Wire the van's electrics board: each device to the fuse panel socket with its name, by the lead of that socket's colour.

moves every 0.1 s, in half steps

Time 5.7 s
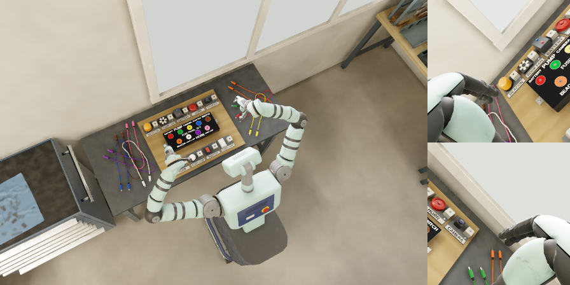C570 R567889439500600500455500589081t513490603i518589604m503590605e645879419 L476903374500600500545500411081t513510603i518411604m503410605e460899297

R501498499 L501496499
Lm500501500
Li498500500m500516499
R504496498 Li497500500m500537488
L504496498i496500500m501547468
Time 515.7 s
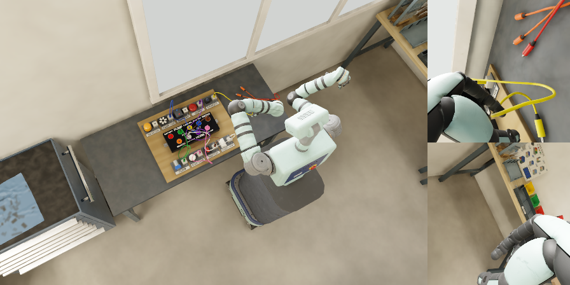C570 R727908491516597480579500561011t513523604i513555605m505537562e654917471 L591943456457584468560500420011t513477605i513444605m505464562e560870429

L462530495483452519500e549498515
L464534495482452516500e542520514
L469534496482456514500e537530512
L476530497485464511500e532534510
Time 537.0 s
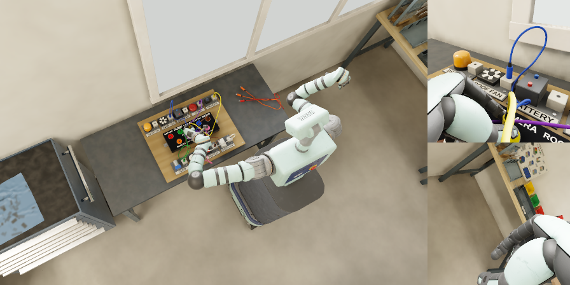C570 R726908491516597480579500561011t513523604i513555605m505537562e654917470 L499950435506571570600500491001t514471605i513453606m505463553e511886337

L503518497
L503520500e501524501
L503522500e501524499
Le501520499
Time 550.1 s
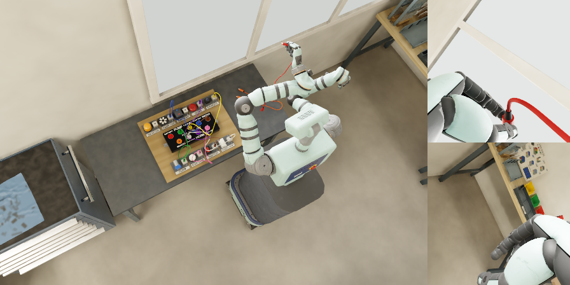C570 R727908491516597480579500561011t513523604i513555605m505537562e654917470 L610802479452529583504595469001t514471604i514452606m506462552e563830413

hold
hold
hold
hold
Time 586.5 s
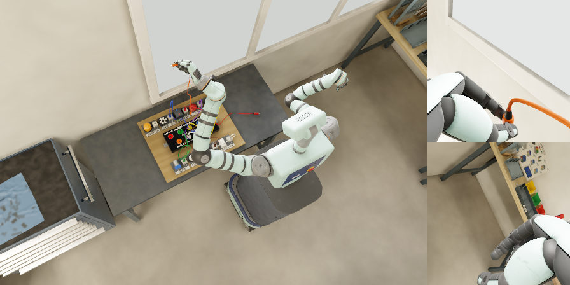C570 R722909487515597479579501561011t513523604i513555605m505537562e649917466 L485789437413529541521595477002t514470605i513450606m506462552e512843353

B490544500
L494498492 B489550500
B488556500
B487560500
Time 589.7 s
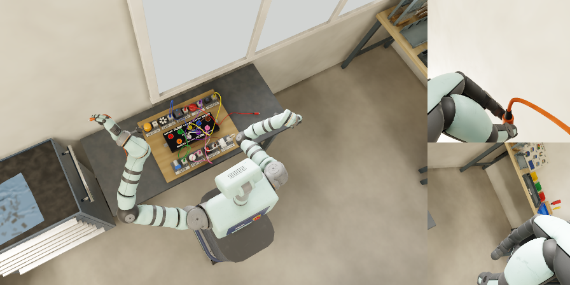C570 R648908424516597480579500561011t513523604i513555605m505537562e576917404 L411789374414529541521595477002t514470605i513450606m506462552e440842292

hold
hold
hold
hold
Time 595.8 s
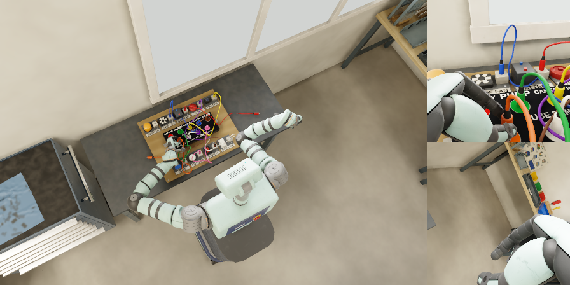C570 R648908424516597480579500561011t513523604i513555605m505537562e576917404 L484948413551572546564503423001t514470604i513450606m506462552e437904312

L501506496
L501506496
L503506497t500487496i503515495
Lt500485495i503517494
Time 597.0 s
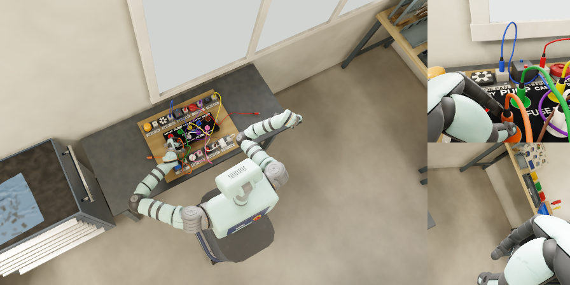C570 R649908424516597480579500561011t513523604i513555605m505537562e576917404 L484950412551572546564504423000t515469604i514450606m506462552e438906312

L503514497
L503516497
L503518497e503504503
L503516497t500480491i504526488
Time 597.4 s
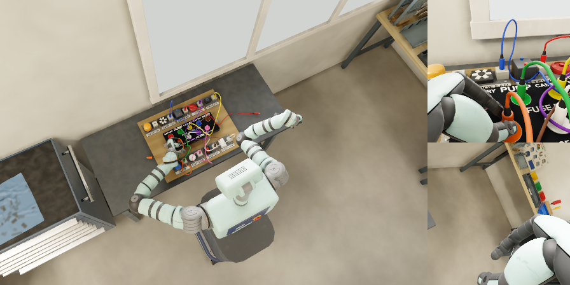C570 R649908424516597480579500561011t513523604i513555605m505537562e576917404 L484952412551572547564504423000t516468604i514450606m506462552e438906312

hold
L503512497
hold
hold
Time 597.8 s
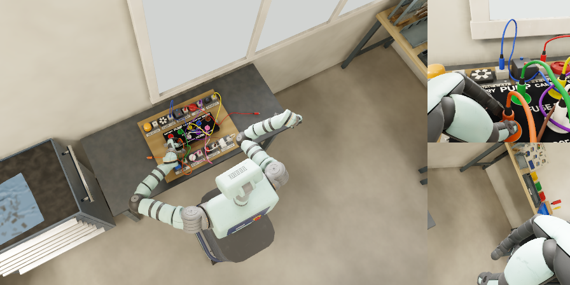C570 R649908424516597480579500561011t513523604i513555605m505537562e576917404 L484952412551572547564504423000t516468604i514450606m506462552e438906312

L501512496
L501514496
hold
L503514497
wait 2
L501508499
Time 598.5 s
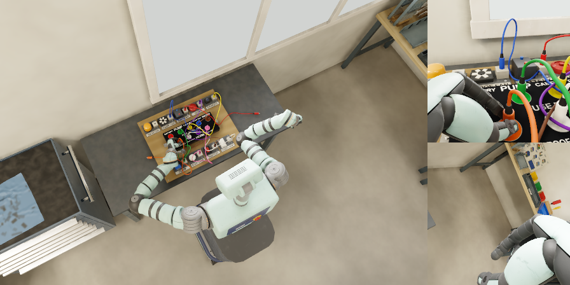C570 R649908424516597480579500561011t513523604i513555605m505537562e576917404 L484952412551572547564504423000t517468603i514449606m506462552e438907312

L503502497
L503498497
L503496497
L503496497
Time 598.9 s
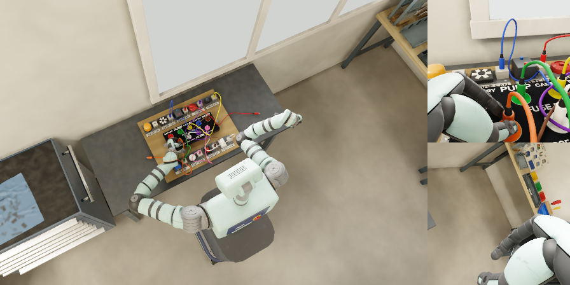C570 R648908425516597480579500561011t513523604i513555605m505537562e576917404 L484952412551572546564503423000t516468604i514449606m506462552e438906312

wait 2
Lt500490496i502514495
Lt501500500i500501500
Lt500501500i500499500
Lt500502500i500499500
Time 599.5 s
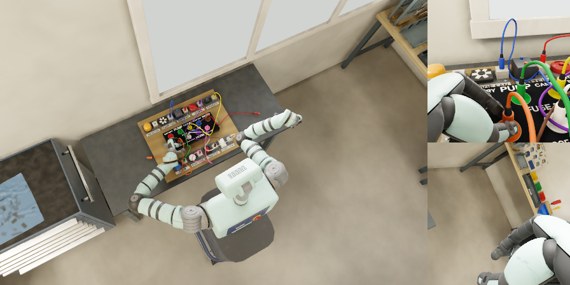C570 R648908424516597480579500561011t513523604i513555605m505537562e576917404 L484951412551572546564503423002t516470604i514447607m506462552e438906312

Lt500502500i500499499
Lt500503500i500499499
Lt498505501i499495499m500501504
Li499496499m500501505
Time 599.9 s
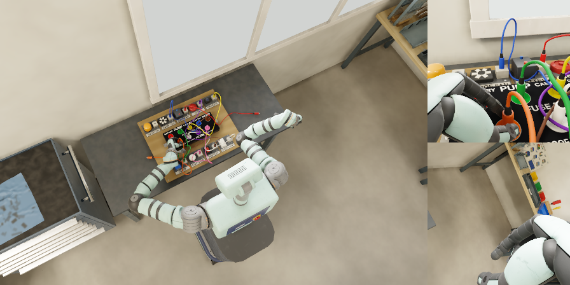C570 R648908424516597480579500561011t513523604i513555605m505537562e576917404 L484952412551572546564503423006t516473604i513445606m506463553e438906312

L501496499t497504500i499499499m500500505
Lt498502500i500501500m499500505
L497488494m499500505
L488472486i500501500m500501503
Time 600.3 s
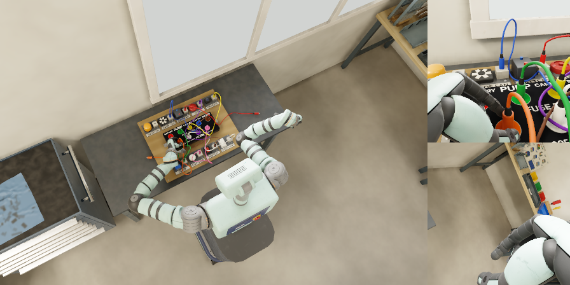C570 R648908424516597480579500561011t513523604i513555605m505537562e576917404 L484951411551572546564503423010t513476604i513443605m505464560e437905311

L482446481m500500502
L484418482497500503500e480432490
L477408471493496507500e479416484
L465418449487490515500e480414466
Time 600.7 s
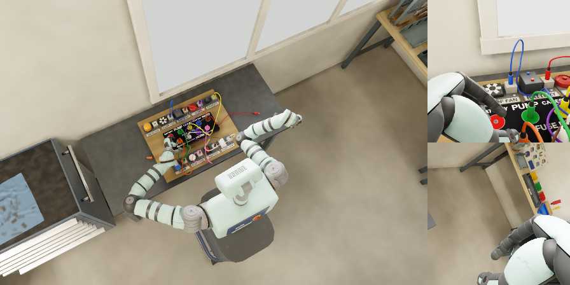C570 R648908424516597480579500561011t513523604i513555605m505537562e576917404 L480938408550574545565503424010t513477604i513444605m505464562e433892307

L451436432481486518500e485416454
L444454419480486519500
L439466415478486521500
L438472414477486520500
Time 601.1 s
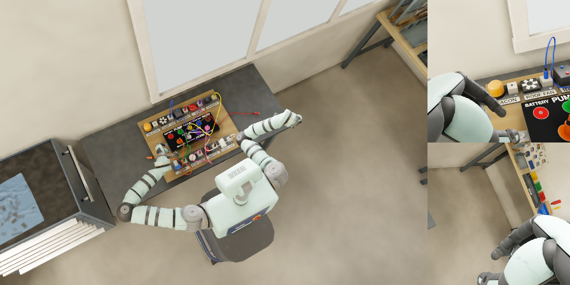C570 R648908424516597480579500561011t513523604i513555605m505537562e577917404 L466925390532587538573503431010t513477604i513444605m505464562e431875294

L436474412475486518500
L436476415474484517500
L436476415474484517500
L436476415474486517500
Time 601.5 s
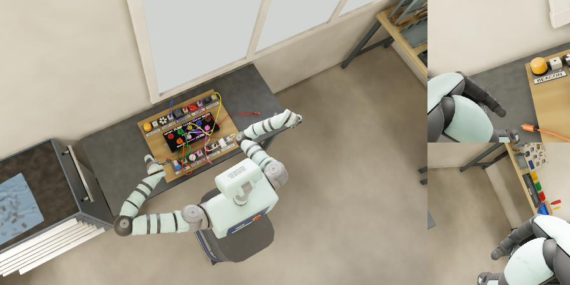C570 R648908424516597480579500561011t513523604i513555605m505537562e576917404 L453921373518595526579502439010t513477604i513444605m505464562e433865278

L436474415474486517500
L436474415474486517500
L436476415472486515500
L435476414472484515500
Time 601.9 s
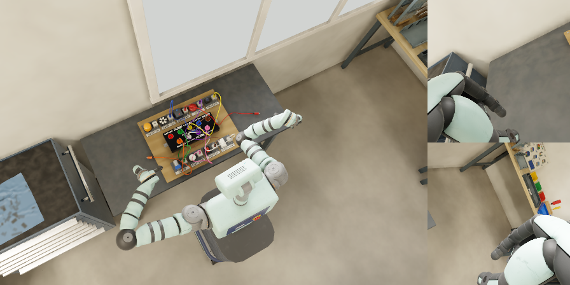C570 R648908424516597480579500561011t513523604i513555605m505537562e576917404 L436915352503600507585501448010t513477604i513444605m505464562e439858264

L435476414474484514500
L434476415472486513500
L437478418472486513500
L443480426475488510500
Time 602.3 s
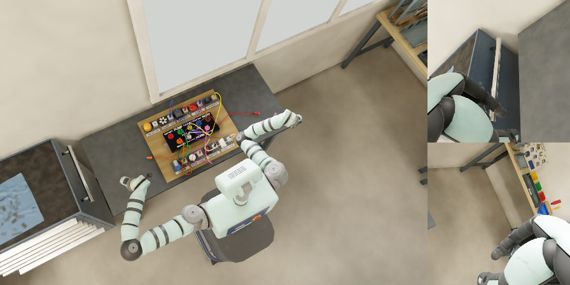C570 R648908424516597480579500561011t513523604i513555605m505537562e576917404 L421911333494599487591500458010t513477604i513444605m505464562e445854255

L455482440479490508500
L468486458486494506500
L480490474493496505500
hold
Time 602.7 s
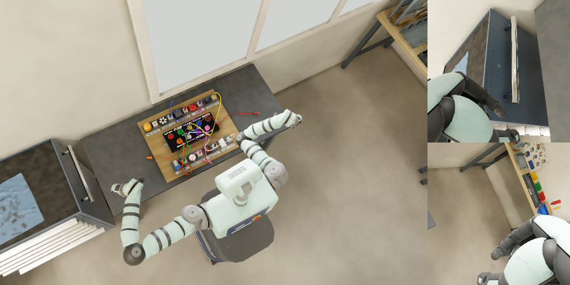C570 R648908424516597480579500561011t513523604i513555605m505537562e576917404 L413908323491597477593500462010t513477604i513444605m505464562e448853251

L501496496
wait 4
L503498500
hold
hold
hold
R503496500
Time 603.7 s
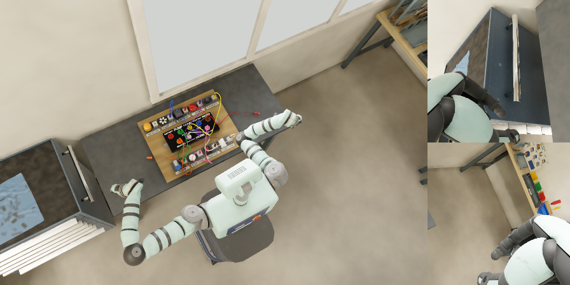C570 R648908424516597480579500561011t513523604i513555605m505537562e576917404 L413908323490597476593500463010t513477604i513444605m505464562e448853251

R503486508504500498500
R503470524510498492500e512502505
R501450541516494485500e524506509 Le493508502
R497430557522492482500e533504514
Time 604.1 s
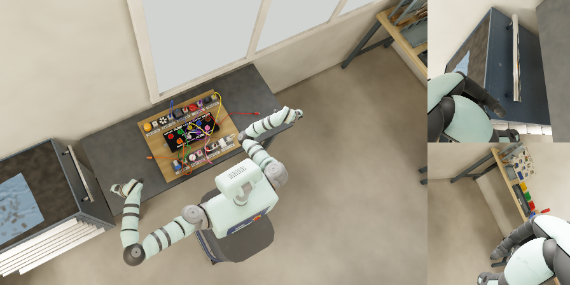C570 R648900432524596489577488563011t513523604i513555605m505537562e579917406 L413908323490597476593500463010t513477604i513444605m505464562e448853251

R486414569527490476500e541502518
R471400576530484470500e548502519
R450394585531478469500e556500521
R425396589530470467500e565500521
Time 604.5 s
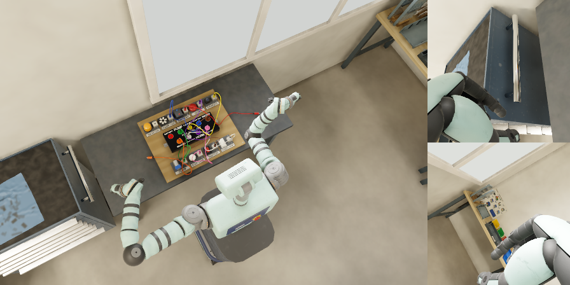C570 R640878451545588514562458567011t513523604i513555605m505537562e590916410 L413908323490597476593500463010t513477604i513444605m505464562e448853251

R398414588525464463500e572500519
R380446585514462461500e576500515
R372488581501462460500e581496512
R376532574492464461500e584492509
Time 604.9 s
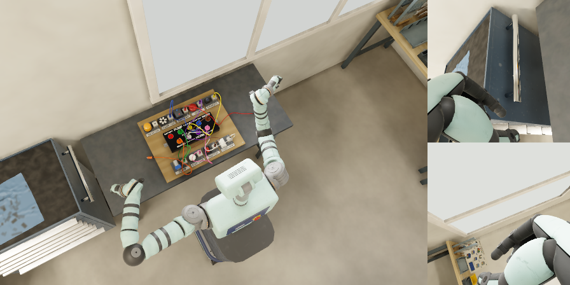C570 R614869470563570533526441576011t513523604i513555605m505537562e606915414 L413908323490597476593500463010t513477604i513444605m505464562e448853251

R383562561487464464500e581482509
R386564542485458472500e573460515
R393558522482454481500e565438518
R414564506475458486500e559428516
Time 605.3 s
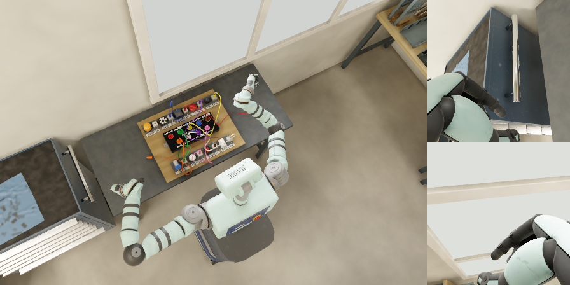C570 R592881479567561543494447585011t513523604i513555605m505537562e621907417 L413908323491597476593500463010t513477604i513444605m505464562e448854251

R449582494467470489500e556426510
R491596486463486490500e554428503
R527598482459498492500e551434498
R551592476460508493500e546442494
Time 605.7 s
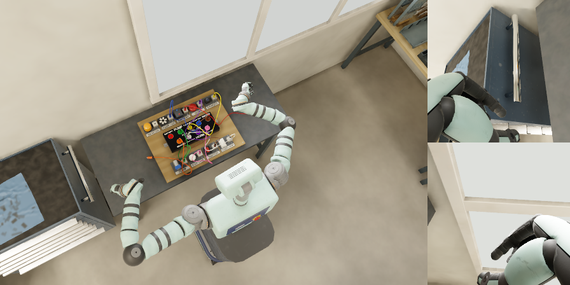C570 R589904476568566531480476595011t513523604i513555605m505537562e633892418 L413908323490597476593500463010t513477604i513444605m505464562e448853251

R565580473464516495500e539452492
R567564471469520496500e532462491
R558548475474520498500e524472492
R546530479482516499500e517480494
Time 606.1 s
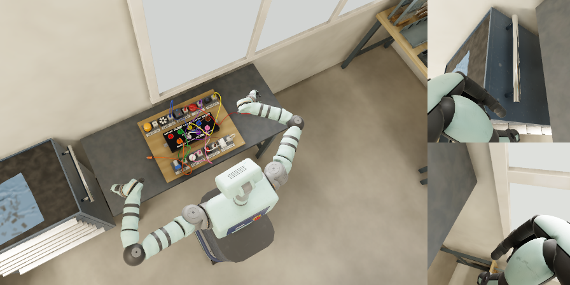C570 R603918469573568507494497600011t513523604i513555605m505537562e641883415 L413908323490597476593500463010t513477604i513444605m505464562e448854251

R528516485490510499500e508488497
R511504494
hold
hold
hold
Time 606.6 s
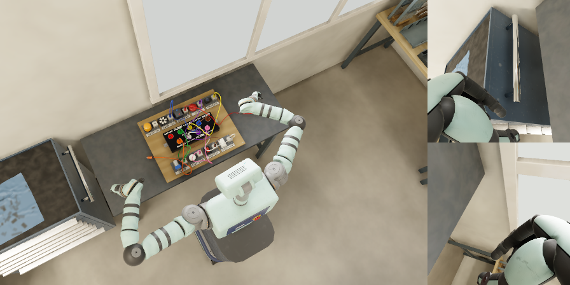C570 R605920468574568503497500600011t513523604i513555605m505537562e642881415 L413908323490597476593500463010t513477604i513444605m505464562e448854251

hold
R501512496
R501530496
R501554499
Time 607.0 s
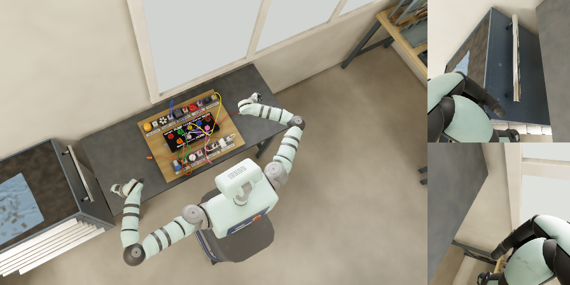C570 R605925468574568503497500600011t513523604i513555605m505537562e642883415 L413908323490597476593500463010t513477604i513444605m505464562e448854251

R501574499
R501586499499500501500
R501588499
R501580499
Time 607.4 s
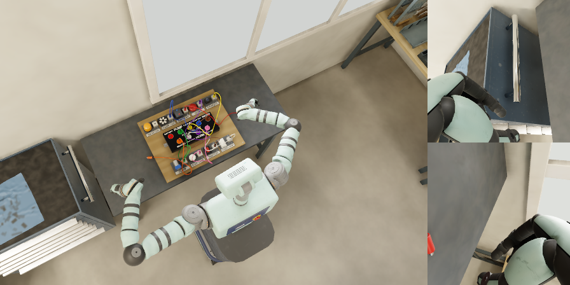C570 R605944468574568502497501600011t513523604i513555605m505537562e640892415 L413908323490597476593500463010t513477604i513444605m505464562e448854251

R501568496
R501548496
R500530497
R501512499
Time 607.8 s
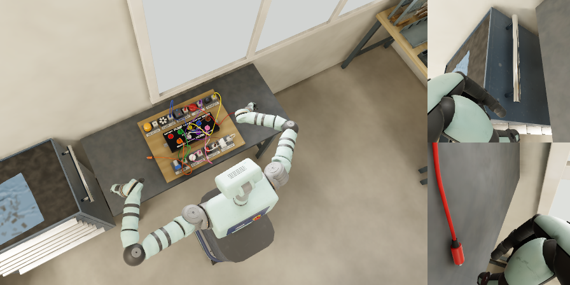C570 R605954468573568502497501600011t513523604i513555605m505537562e638898415 L413908323490597476593500463010t513477604i513444605m505464562e448854251

hold
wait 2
R501498499
R501504499
R500514500
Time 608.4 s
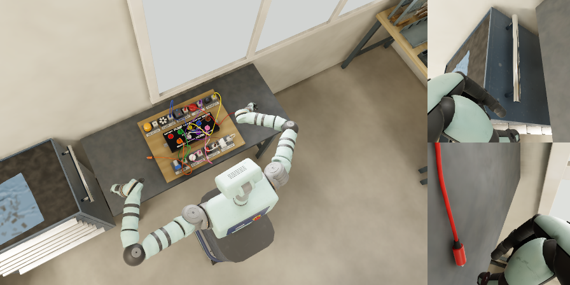C570 R605955468573568502497500600011t513523604i513555605m505537562e638899415 L413908323490597476593500463010t513477604i513444605m505464562e448854251

R500526503
R501538501501500501500
R501540499501498501500
R500530500
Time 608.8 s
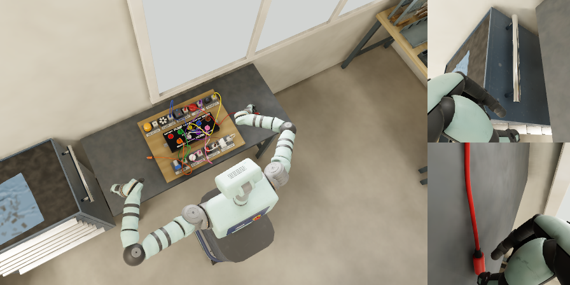C570 R605963468573568503496500600011t513523604i513555605m505537562e636903414 L413908323490597476593500463010t513477604i513444605m505464562e448854251

R501518499
R501510499
hold
R501502499t501504500i500498500
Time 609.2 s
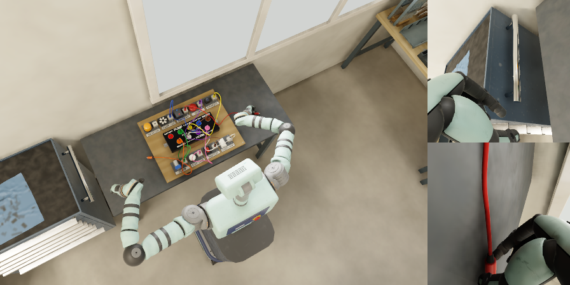C570 R605966468573568503496500600011t512523604i513555605m505537562e636904414 L413908323490597476593500463010t513477604i513444605m505464562e448854251

Rt501509498i501492498m500500498
Rt502514496i502487496m500500497
Rt502510497i502490497
Rt501500500i501498500m500500497
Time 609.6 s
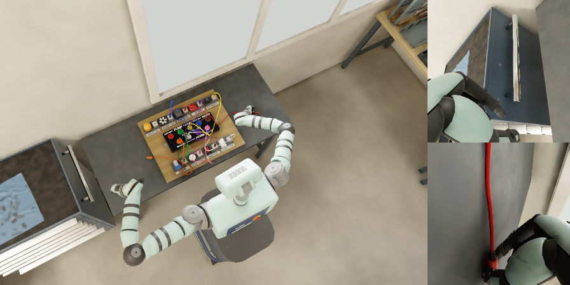C570 R605966469573568503496499600001t513530603i513551604m506537560e635905414 L413908323490597476593500463010t513477604i513444605m505464562e448854251

Rt500494502i500503501
Rt500499501i500498500
Rt501509497i501490497
Rt502519493i503482493m500500498
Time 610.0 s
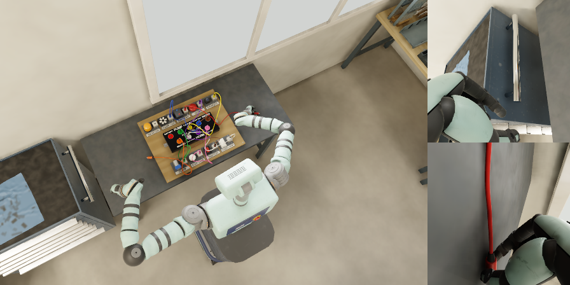C570 R605966469573568503496499600003t512529603i513552605m506537558e635905414 L413908323490597476593500463010t513477604i513444605m505464562e448854251

Rt503519493i504480492m500500497
R503498497t502516494
R504490496t502516494m500500498
R503478497t502517493i504480491m500501498
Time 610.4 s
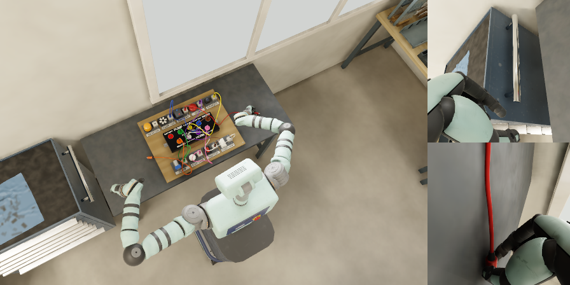C570 R605965468573568503496500600000t512531603i513550604m506537555e636904414 L413908323491597476593500463010t513477604i513444605m505464562e448854251

R501466499t501511496i502486495
R501454499t501506499i501492498e506474505
R501444499e506468505
R501448499t501507498m500500499
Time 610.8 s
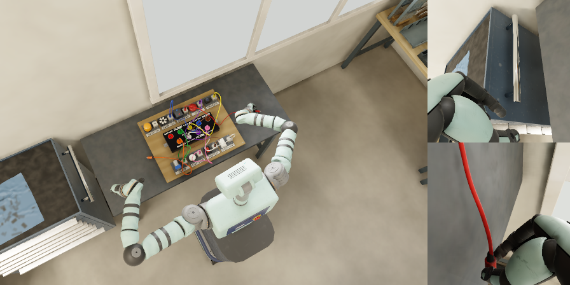C570 R605956468573568503496500600002t512529604i513550605m506538553e638899415 L413908323490597476593500463010t513477604i513444605m505464562e448854251

R501460499t501510497i501491497
R501474499
hold
hold
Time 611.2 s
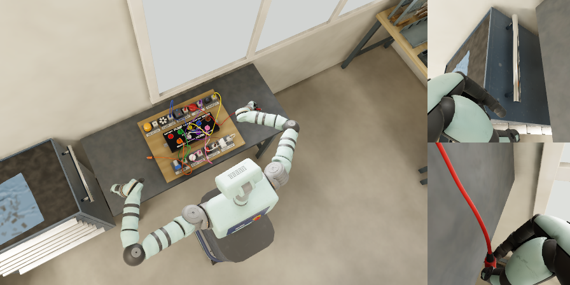C570 R605950468573568503496500600002t512529604i513550605m506538552e639896415 L413908323490597476593500463010t513477604i513444605m505464562e448853251

hold
R501476499500500508500
R500452497499500518500
R491428492497500533500
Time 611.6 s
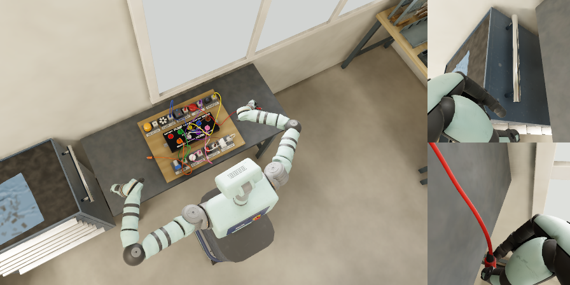C570 R604946468568573503496500600002t512529604i513550605m506538552e642893414 L413908323490597476593500463010t513477604i513444605m505464562e448853251

R475414486497498548500t501510497i502489497
R448424477497496554500t501513496i502487496
R425444470496496555500t502515494i503485494
R411466465494496554500t502517494i503483493
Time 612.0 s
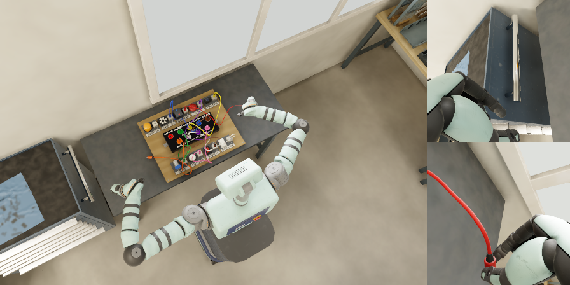C570 R592931464535594503493500600001t512530604i513550605m506538552e648884412 L413908323490597476593500463010t513477604i513444605m505464562e448853251

R405486462495494553500t502519492i503481491
R403494461495492550500t503521491i504479490
R406496461494490548500
R405498462494490546500i501480490
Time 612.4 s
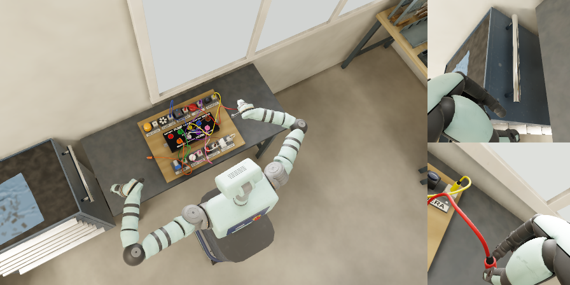C570 R570929456498600500488500599001t510530604i513549605m506538552e646887413 L413908323490597476593500463010t513477604i513444605m505464562e448853251

R403500461494490543500t506521491i504480491
R402500462493488540500
R402500462493486537500
R402502462492486536500
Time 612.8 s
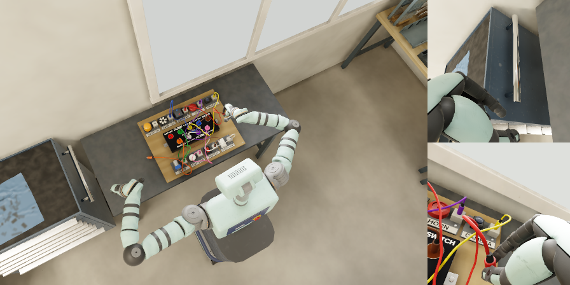C570 R547929448470595494479500598001t512530604i513549605m506538552e639896415 L413908323490597476593500463010t513477604i513444605m505464562e448853251

R402502462492486533500
R402500462492484530500e442540507
R399500462491484527500e438538506
R399502462491482524500
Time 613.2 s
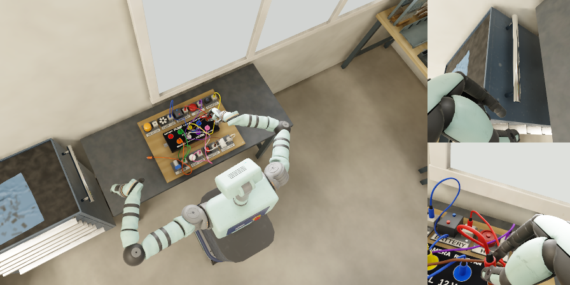C570 R524930440451585483468500595001t513530604i513549605m506538552e627905416 L413908323490597476593500463010t513477604i513444605m505464562e448853251

R399502462493482523500
R399500462494480519500
R398500461494480516500
R398500464492480515500
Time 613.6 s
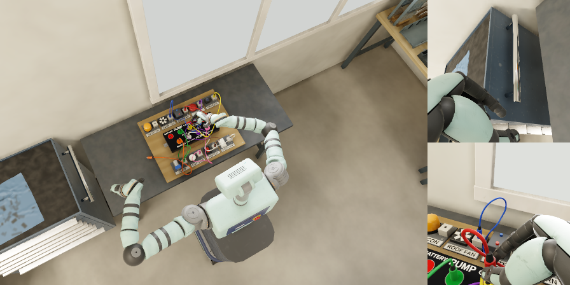C570 R504930433443578472456500590001t513530604i513549605m506538552e610911416 L413908323490597476593500463010t513477604i513444605m505464562e448854251

R398502464494478513500
R401506464496478510500t503522491
R408514465497478506500
R428522472499484504500
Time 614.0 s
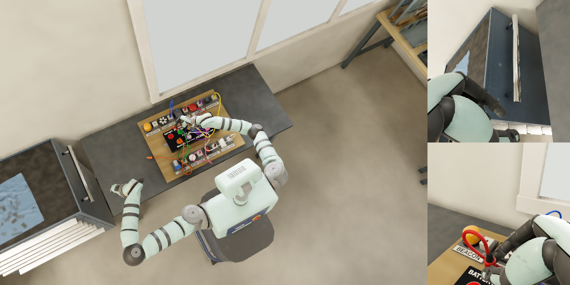C570 R479932424444571458440500580001t512530604i513549605m506538552e591911413 L413909323490597476593500463010t513477604i513444605m505464562e448853251

R452528481500492503500
R478526488500496503500
R496520496t503519492i504482492
R501510499500500500500t502512496i502488496
